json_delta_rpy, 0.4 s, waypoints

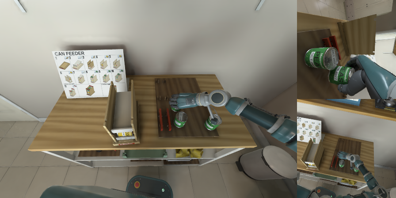R 530 -97 924, 60 22 -77, -35 94 0, 57, tips 17 11 125, 21 83 126, 4 83 125, -13 79 121, -28 79 109. Base. Head 9 52. Camera 128 8 1445, 61 10 -79, 16 -99 0

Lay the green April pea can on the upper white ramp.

{"arm": {"position": {"x": 12.9, "y": -9.4, "z": 49.0}, "rotation": {"roll": -1.1, "pitch": 14.7, "yaw": -12.3}, "grip": 0.44, "thumb": {"thumb_x": 0.0, "thumb_y": 39.0, "thumb_z": -11.0}, "index": {"index_x": -0.7, "index_y": -22.8, "index_z": -3.9}, "middle": {"middle_x": 0.4, "middle_y": -12.4, "middle_z": -2.2}, "ring": {"ring_x": 0.7, "ring_y": -4.2, "ring_z": 0.1}, "little": {"little_x": 0.0, "little_y": -0.2, "little_z": 0.0}}, "base": {"forward": -0.3, "left": -1.1, "turn_left": 0.0}}
